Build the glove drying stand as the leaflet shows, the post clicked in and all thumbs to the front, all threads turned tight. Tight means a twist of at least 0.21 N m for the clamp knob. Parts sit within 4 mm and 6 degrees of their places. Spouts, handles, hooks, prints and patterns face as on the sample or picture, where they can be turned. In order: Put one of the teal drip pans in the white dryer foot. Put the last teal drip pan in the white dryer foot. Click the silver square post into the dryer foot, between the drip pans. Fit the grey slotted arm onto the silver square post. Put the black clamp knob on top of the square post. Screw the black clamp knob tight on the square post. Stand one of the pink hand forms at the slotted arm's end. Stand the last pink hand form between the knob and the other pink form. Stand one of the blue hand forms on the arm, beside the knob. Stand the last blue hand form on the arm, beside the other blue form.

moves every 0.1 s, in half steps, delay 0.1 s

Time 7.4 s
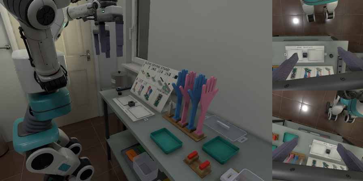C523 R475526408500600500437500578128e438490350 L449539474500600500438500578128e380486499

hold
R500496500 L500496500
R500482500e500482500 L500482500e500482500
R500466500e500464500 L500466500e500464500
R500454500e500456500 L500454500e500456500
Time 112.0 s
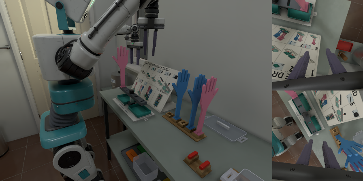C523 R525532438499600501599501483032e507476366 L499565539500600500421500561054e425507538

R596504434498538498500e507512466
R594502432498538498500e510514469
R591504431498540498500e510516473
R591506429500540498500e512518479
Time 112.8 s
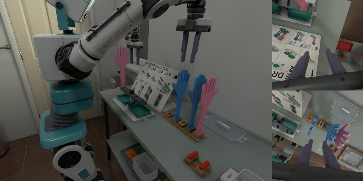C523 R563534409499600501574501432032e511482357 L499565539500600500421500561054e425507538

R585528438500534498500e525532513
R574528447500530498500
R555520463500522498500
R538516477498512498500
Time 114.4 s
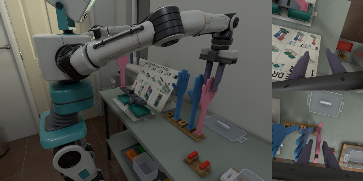C523 R584563395500600500552500414032e521500354 L499565539500600500421500561054e425507538

R500552500e507532484
R500536500
R500518500
hold
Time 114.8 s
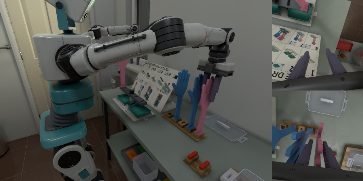C523 R584574395500600500552500414032e523506351 L499565539500600500421500561054e425507538

hold
R500498500500500500468
hold
hold
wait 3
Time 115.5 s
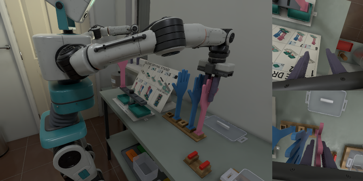C523 R584574395500600500552500414011e523506351 L499565539500600500421500561054e425507538

hold
hold
R500480500
R498454498
R492426493500496500500
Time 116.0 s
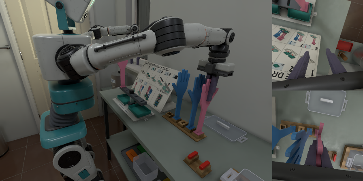C523 R584571395500600500552500414008e522505351 L499565539500600500421500561054e425507538

R484408483500490500500
R465400471500480500500
R444402461500468500500
R428410463500458500500
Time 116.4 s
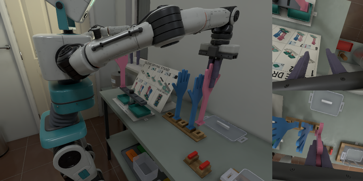C523 R578551390500600500561500421008e517498344 L499565539500600500421500561054e425507538

R418424471500450500500e463478443
R411438489498442502500
R407448504498438502500
R406456521498438502500
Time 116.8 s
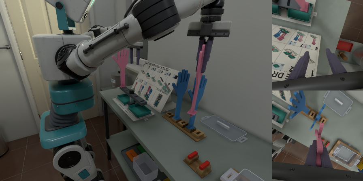C523 R560535385501600500587499451008e510494334 L499565539500600500421500561054e425507538

R407464533498436502500
R408472547500436502500e490482500
R410478557500436502500e486468509
R414484564500438502500e491466523
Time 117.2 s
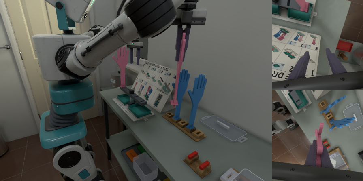C523 R543528392501600500600499491008e508492332 L499565539500600500421500561054e425507538

R418488573500438502500e499470533
R421492579500440502500e504470544
R423494585500440502500e506470556
R426496590500442502500e508472566
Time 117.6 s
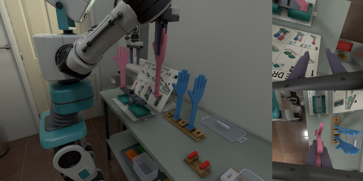C523 R523525409501600500591499542008e507483342 L499565539500600500421500561054e425507538

R431500593500442502500e508472574
R436502598500444502500e506476583
R438504600500444502500e503480589
R441506603502446502500e500484594
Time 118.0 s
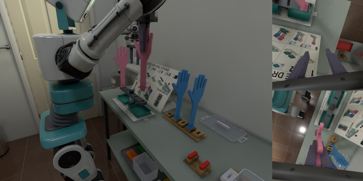C523 R507525429500600499564500577008e508478360 L499565539500600501421500561054e425507538

R443508605502446502500e497490599
R448510606500446500500e492496604
R454514606502446500500e487504607
R458518608502446500500e484512604
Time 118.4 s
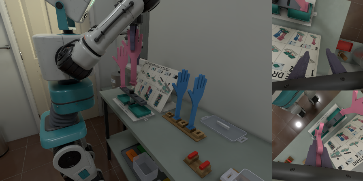C523 R497526449500600499532501595008e507476378 L499565539500600501421500561054e425507538

R464524604502444500500e480518603
R472534596502442500500e480526595
R480542584502440500500e485534581
R491550561502442500500e496536556
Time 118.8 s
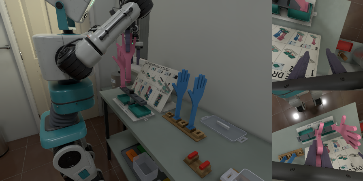C523 R488533474500600500484501599008e502482405 L499565539500600501421500561054e425507538

R498556537500448500500e505536534
R502548516500462500500e511528514
R501534504502478500500
R502516500502490500500
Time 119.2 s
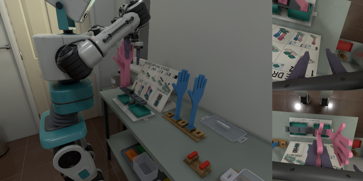C523 R487544482500600500451500587008e504488409 L499565539500600500421500561054e425507538

hold
hold
hold
R498512498498500500500
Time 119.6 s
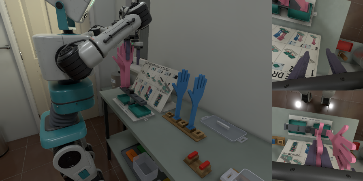C523 R487545482500600500449500586008e504489409 L499565539500600500421500561054e425507538

R498524498
R498526500
R500522500500500502500
R502522498
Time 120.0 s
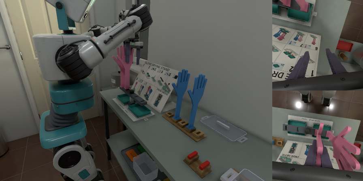C523 R487550482500600500449500586008e505490410 L499565539500600500421500561054e425507538

R500520498
R498512500
hold
hold
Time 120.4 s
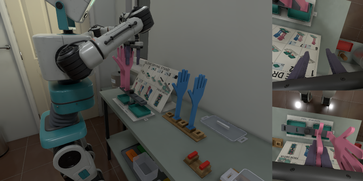C523 R487553481500600500449500586008e507492409 L499565539500600500421500561054e425507538

R500502500
hold
R500502500500500500524
hold
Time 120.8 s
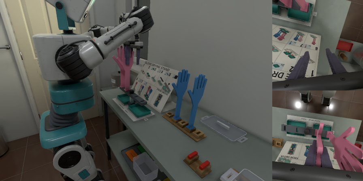C523 R487553481500600500449500586008e507492409 L499565539500600500421500561054e425507538

hold
R500502500
hold
hold
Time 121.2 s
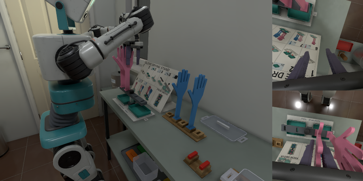C523 R487553481500600500449500586032e507492409 L499565539500600500421500561054e425507538

R500496500
R500480500
R500462500
R500442500
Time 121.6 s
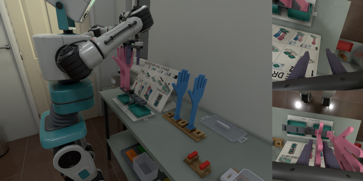C523 R487549481500600500449500586032e506491409 L499565539500600500421500561054e425507538

R500426500
R500416502
R500414500e465466508
R500426500e465470508
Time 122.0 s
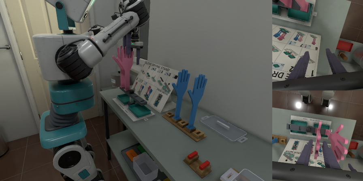C523 R487531482500600500449500586032e500484410 L499565539500600500421500561054e425507538

R502444498e473478506
R514458491505500493500
R530466477509500486500
R551470454510500481500
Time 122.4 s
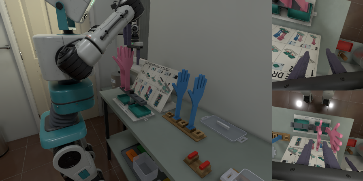C523 R490521479505600503449500586032e497479407 L499565539500600500421500561054e425507538

R572474435512500481500
R584484424511500483500
R587498419509500484500
R589512421507500486500e540512401
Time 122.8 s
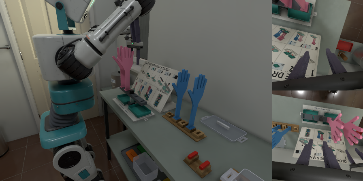C523 R505517465517598511449499586032e504477392 L499565539500600500421500561054e425507538

R589520423506500489500e536520404
R588528425504502491500e533530411
R586538428503500493500e528540416
R585546430503500493500e523544421
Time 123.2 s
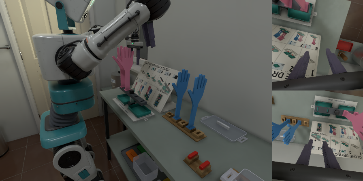C523 R527524447526595516449500586032e515485365 L499565539500600500421500561054e425507538

R583548432
R581552433501500496500
R580554435
R574550438
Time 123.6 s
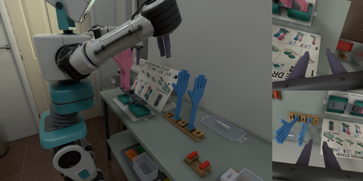C523 R543534434528594517448500586032e518493353 L499565539500600500421500561054e425507538

R566544446
R548534459
R531524475e495510477
R516510488e495502489
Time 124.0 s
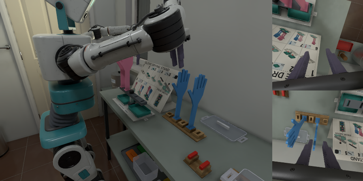C523 R556543423528594517449500586032e518502342 L499565539500600500421500561054e425507538

hold
R500500500
hold
R500502500
R505514503
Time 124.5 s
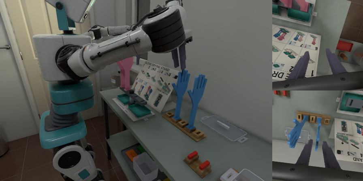C523 R557543422529594517449500586032e518502341 L499565539500600500421500561054e425507538

R510530506
R516550509
R521566512502502500500
R523572513
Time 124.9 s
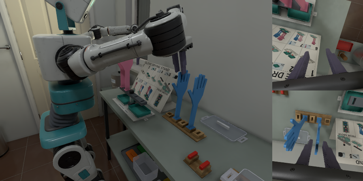C523 R560554424529594517449500586032e520506342 L499565539500600500421500561054e425507538

R521572514
R521570512500500498500
R519564512e508516508
R514548509
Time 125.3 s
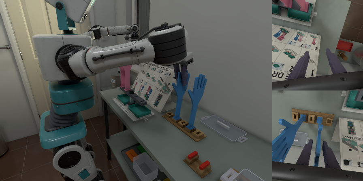C523 R565569427530594517449500586032e522511344 L499565539500600500421500561054e425507538

R511532506
R505516503
hold
hold
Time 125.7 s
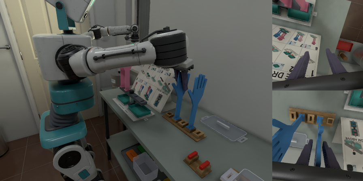C523 R566574428530594517449500586032e523513345 L499565539500600500421500561054e425507538

R500498500500500500468
hold
hold
R500500500
hold
